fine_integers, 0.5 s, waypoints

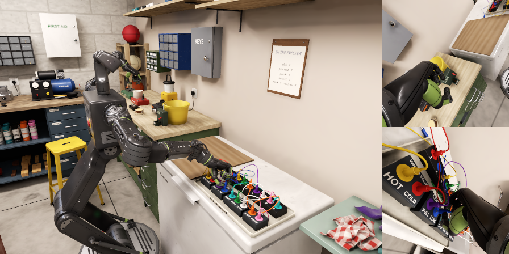R 399 -557 69, 2 -57 -82, 100 2 2, 1, tips 17 34 107, 19 56 109, 7 45 62, -11 43 56, -22 42 51. L 294 396 373, 0 2 -100, -87 49 1, 11, tips 18 -28 106, 17 -66 108, 6 -43 74, -10 -40 66, -21 -39 59. Base. Camera -190 -1291 686, 46 82 -34, 87 -49 0
39872,-55703,6872,18557,18760,-5680,135,1691,3422,10652,1895,5575,10862,654,4538,6235,-1053,4254,5584,-2198,4175,5062,29430,39648,37313,-15777,27060,226,1132,1754,-2829,10639,1735,-6580,10791,647,-4344,7450,-966,-4048,6582,-2103,-3923,5935,0,0,0

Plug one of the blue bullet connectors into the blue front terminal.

39547,-55538,6508,18571,18773,-5691,0,1894,4774,10003,2132,4326,10116,655,4458,6290,-1076,4278,5558,-2156,4173,5056,29438,39644,37315,-15780,27065,231,1162,1748,-2836,10638,1729,-6592,10794,568,-4350,7515,-971,-4039,6583,-2157,-3944,5928,-6,-2,-2
